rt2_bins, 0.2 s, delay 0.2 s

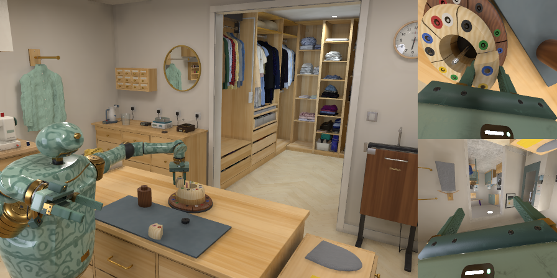R 401 -354 1296, 96 6 -29, -12 97 -21, 110. L 365 663 985, 0 -1 -100, -98 -21 0, 45. Base. Camera 829 -1056 1671, -16 96 -23, 99 17 1

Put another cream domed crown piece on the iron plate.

0 128 128 128 128 128 128 0 128 128 126 128 128 128 175 128 128 128
